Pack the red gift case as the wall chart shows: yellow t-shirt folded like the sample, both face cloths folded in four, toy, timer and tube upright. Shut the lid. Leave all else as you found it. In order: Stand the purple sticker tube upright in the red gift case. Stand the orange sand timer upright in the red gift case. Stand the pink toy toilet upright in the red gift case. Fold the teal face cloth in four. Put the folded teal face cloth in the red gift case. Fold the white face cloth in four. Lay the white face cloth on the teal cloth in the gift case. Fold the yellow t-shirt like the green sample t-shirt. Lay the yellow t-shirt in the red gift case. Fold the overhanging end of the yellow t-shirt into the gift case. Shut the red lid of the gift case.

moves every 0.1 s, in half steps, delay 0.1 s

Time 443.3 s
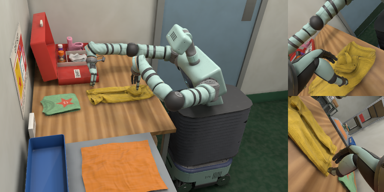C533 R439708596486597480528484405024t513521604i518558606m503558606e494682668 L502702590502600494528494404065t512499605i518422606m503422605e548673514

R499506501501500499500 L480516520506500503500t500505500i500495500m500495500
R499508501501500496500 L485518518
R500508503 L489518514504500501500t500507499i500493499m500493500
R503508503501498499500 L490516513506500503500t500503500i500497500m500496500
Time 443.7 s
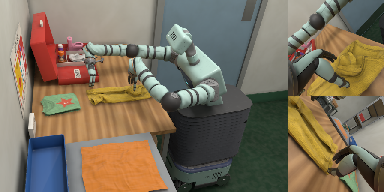C533 R438710596490597480527484405025t513520604i518558606m503558606e495682665 L498706594501600497528497404076t512505605i518416606m503417605e545677516

R503508503501500499500 L496516507t500505499i500496499m500494500
R506510500500500497500 L500516503501500501500
R507510501 L501518501501500501500
R506510503 L501518501e500514497
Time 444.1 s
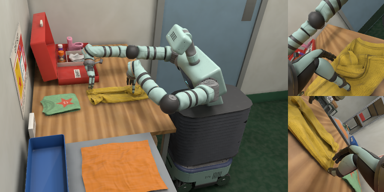C533 R438713596491598481528484405025t513520604i518558606m503558606e495683662 L497711596500600500528500404081t512510603i518412605m503411606e545681516

R506512503 L501516501e500510500
R506512503e503516489 L503516500
R507510501 L504518501
R507514501 L503518500
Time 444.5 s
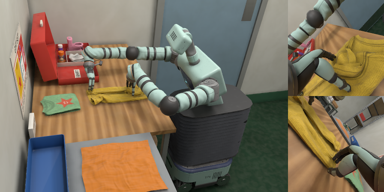C533 R438716596491598481528484405025t513520604i518558606m503558606e495686663 L497715596499600500528500404081t512511603i518411604m503410606e545683516

R506506503 L500510500
R506502503 L501506501
hold
R507498501
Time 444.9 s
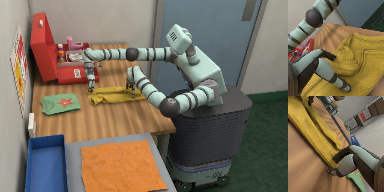C533 R437718596491598481528484405025t513520604i518558606m503558606e495687663 L497718596499600500528500404081t512511603i518411604m503410606e545684515

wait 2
Rt500502500i500498500m500498500
Rt500504499i500496499m500498499 L503500500i500499500
Rt501509498i500493498m500496499 L503500500503500500500
Rt501510498i500493498m500496499 Lm501501499
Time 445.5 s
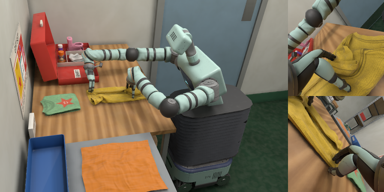C533 R437718596491598481528484405018t513524604i518554605m503556605e495687663 L497718596499600501528501404081t512511603i518411604m503410605e545685515

Rt500502501i500498501m500496501 Lt501500500
Ri500499502m500496501 L501500501
Rt499499501i500499501
Rt500502499i500498499m500498499 L503500500501500501500
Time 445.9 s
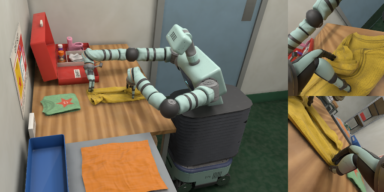C533 R437718596491598481528484405012t513527604i518551606m503551606e495687663 L497718596499600501528501404081t512511603i518411604m504411604e545685515

Rt501510497i499493497m500496498 Lt501499501m500500501
Rt501515495i499490496m500494497
hold
Lt501499500
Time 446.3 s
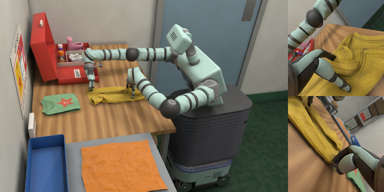C533 R438718596491598481528484405000t513534602i517546604m503547603e495687663 L497718596499600502528502404081t512511603i518411604m504410605e546685515

hold
Rt501509497 Li500498499
Ri500493498 Lt502499500
hold
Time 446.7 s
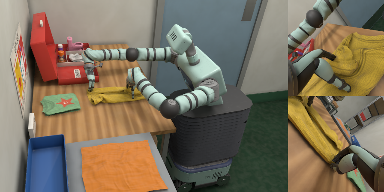C533 R438718596491598481528484405000t513535602i517547604m503546603e495687663 L497718596499600502528502404081t512511603i518412604m504410605e546685515

Rt501510497m501497500 Lm499500500
Rt501510496i500492497 Lt503498501
Lt502498501
Rt501510496i499491497m500497499 Lt502498500i500497499
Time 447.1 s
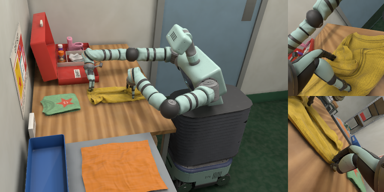C533 R438718596491598481528484405000t514535603i518547604m504546604e495687663 L497718596499600502528502404081t513511603i518412605m503410605e546685515

hold
Lt501498500
R507498501t501511496m500497499 Lt501497500
Li500501500
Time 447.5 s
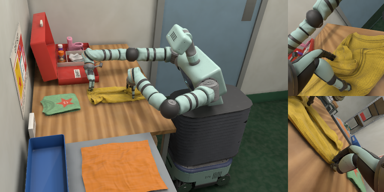C533 R438718596491598481528484405000t513535603i517546605m504545604e495687663 L497718596499600502528502404081t514510603i518409604m503410605e546685515

R506498503 Lt501497500
Ri500491496m500497498 Lt501497501m500500501
R506498503t501512495i500490496 Lt501496501
hold
Rm500497499 Li500501501m501500500
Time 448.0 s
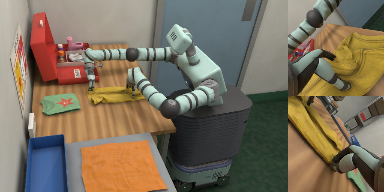C533 R438718596491598481528484405000t513535603i518546605m504545604e495687663 L497718596499600502528502404081t515507603i518410604m503410606e546685515

Lt501498500
Lt501499500
Lt500500499
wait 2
Lm500501499
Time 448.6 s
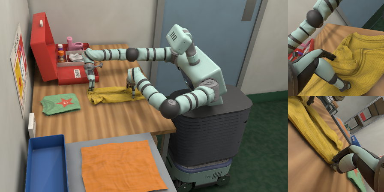C533 R438718596491598481528484405000t513535603i518546605m503544604e495687663 L497718596499600502528502404081t515507602i518411604m504410605e546685515

hold
hold
hold
hold
Lt500499501m500500501
hold
hold
Lt499499500
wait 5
Lm499500500
Lt499499500
hold
hold
hold
R509498503 L504498501
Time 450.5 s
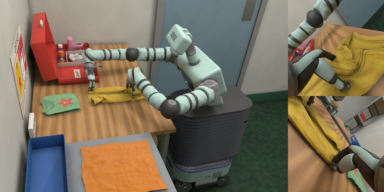C533 R438718596491598481528484405000t513535603i518546605m503544604e495687663 L497718596499600502528502404081t514507602i518411604m503410605e546685515

R513496504 L510498504m500501500
R520494508503500500500 L518498507i501500500
R527492510 L524498507m501501500
R528490511 L527498510
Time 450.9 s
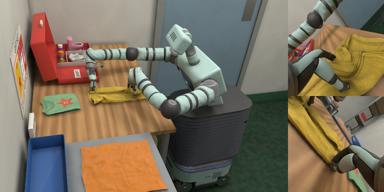C533 R441718597491598482528485405000t513535603i518546605m503544604e494689670 L500718597499600502528502404081t513507602i518411604m503411605e546685514

R530494513501500499500 L527498513m501500501
R528494514 L527498513
R527496515501500499500 L527498515
R527496515 L526498517t501500500i499500500m501500500
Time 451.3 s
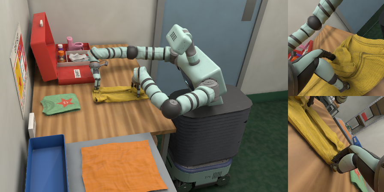C533 R447717600491598483527486405000t513535603i518546605m503544604e494690678 L506718599499600502528502404081t513506602i518411604m503410606e547684513

R528498517501500499500 L526500517
R527498518 L526500517
R526496517501498499500 L527498518
R524498518 L526498520
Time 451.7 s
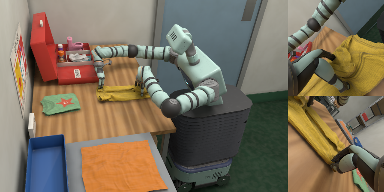C533 R452717604492598484528487405000t513535603i518546605m503544604e494691686 L511718603499600502528502404081t513507602i517411604m504410606e547683514

R523498520501500499500 L524498518t502499501
R521496521 L521498521
R520496523501500499500 L519498524
R517498525503500497500 L516500524t501499500m500500499
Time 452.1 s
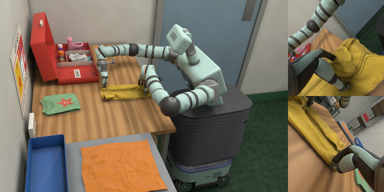C533 R456717608493599485527487405000t513535603i518546605m503544604e495691692 L515718608499600502528502404081t514507603i517411604m504410606e545682516

R514498525 L514500525
R510498524503498500500e504494516 L511498525
R507496524 L509498525
R507496524501500499500 L507498524
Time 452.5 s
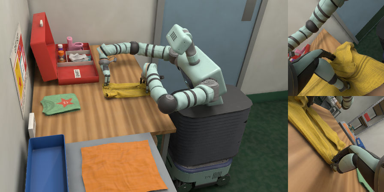C533 R458717614493599487528489405000t513535603i518546605m503544604e497690698 L517718613499600502528502404081t514506602i517411604m504411605e542681520

R507498524 L504498524
R503496523501500499500 L502498524m500500501
R500496523 L502498524
R500496517 L500498517
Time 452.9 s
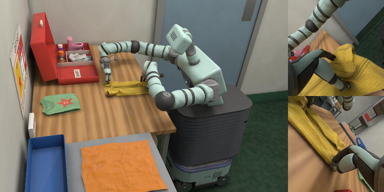C533 R459717619494599487528489404000t513535603i518546605m503544604e498690701 L518718619499600502528502404081t514506602i517411604m504411605e539680524

R500498511503500500500 L501498510m500499500
L501498504
hold
hold
hold
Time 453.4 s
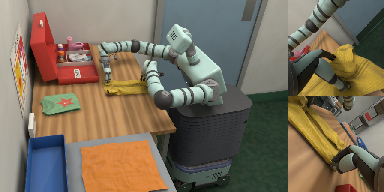C533 R459717621494599488528490404000t513535603i518546605m503544604e498689702 L517718620499600502528502404081t514506602i517411604m504411605e538680525

hold
R501496499
R500496497
hold
hold
hold
hold
hold
hold
Lt499500500
Lm499499500
hold
hold
Lm500499500
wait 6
Lm500499499
hold
hold
hold
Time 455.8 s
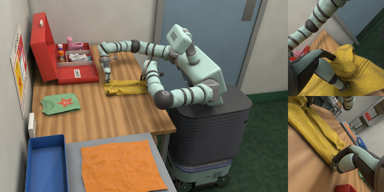C533 R458717620494599488528490404000t513535603i518546605m503544604e498689702 L517718620499600502528502404081t514507602i517411604m503410605e538681525

hold
hold
Lm500500501
Lm500501501
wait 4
Lm501501500
hold
hold
hold
R501496504 L501498504
R499496510 L499498510
R496496518 L496498518
R494496525501500499500 L496498527m499499500
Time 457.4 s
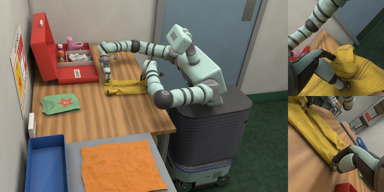C533 R458717622494599488528490404000t513535603i518546605m503544604e498689703 L517718621499600502528502404081t513507602i517411604m504411605e537680528

R495498531 L495498531t500499500
R493498533 L493498533
R492496534503500500500 L492498534
R492496534 L492498534
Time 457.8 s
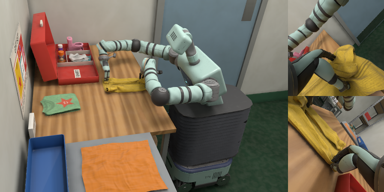C533 R456717629495599489528491404000t513535603i518546605m503544604e500689706 L515718628499600502528502404081t513507602i517411604m503411605e533680534

R492496534 L492498534m500499500
R492496534501500499500 L490498535
R492498537 L492498537
R492496537503500500500 L492498537m500498500
